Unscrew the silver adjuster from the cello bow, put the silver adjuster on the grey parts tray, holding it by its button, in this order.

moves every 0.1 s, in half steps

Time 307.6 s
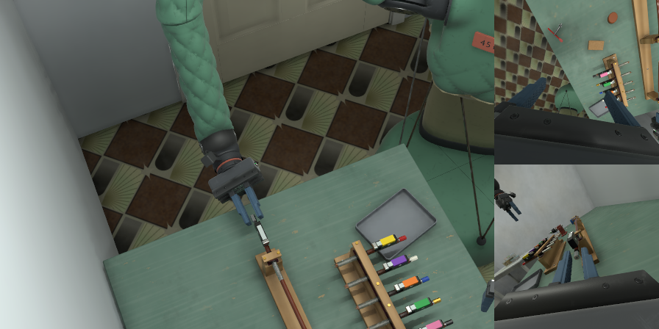C562 R482907431536500407415542467019e455790532 L597850355500600500404500529110e718813390

R503496503540500396500e496510493
R503498503540500396500e496510493
R501496501540500398500e496510493
R501496501540500396500e496510493
R503496503540500396500e496510493
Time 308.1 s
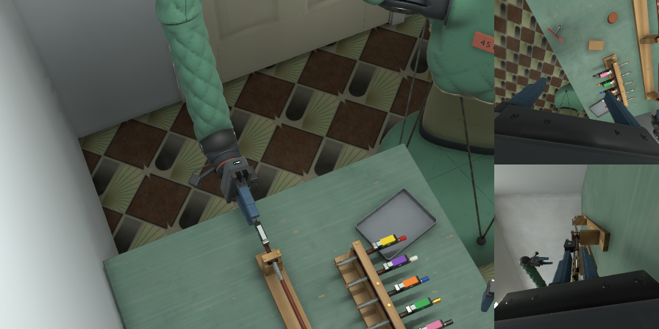C562 R482907431536500407481598492019e454790533 L597850355500600500404500529110e718813390

R504496502540500396500e496510493
R503496500540500398487e496508493
R501498501530500423500
R501496501517500457500
R503496503498500504500e498508489
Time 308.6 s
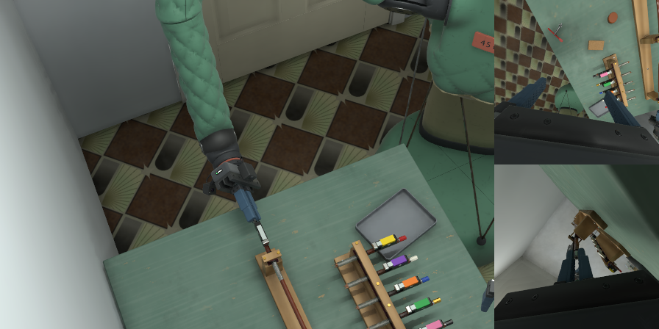C562 R482907431536500407553583521008e454791534 L597850355500600500404500529110e718813390

R503496503482500549500e498508486
R503496503470500582500e498508489
R503496503462500597500e496510490
R503496503460500604500e496510490
R503496503460500604500e496508490
